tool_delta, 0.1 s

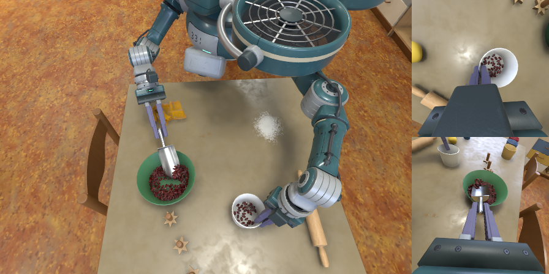R -138 562 340, 23 59 -77, -92 -12 -37, 14. L 143 611 99, -27 96 -10, -74 -13 66, 4. Camera 1249, 0 86 50, 100 0 0

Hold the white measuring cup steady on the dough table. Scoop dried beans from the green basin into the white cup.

R501507493503514514486 L500500500500500500496
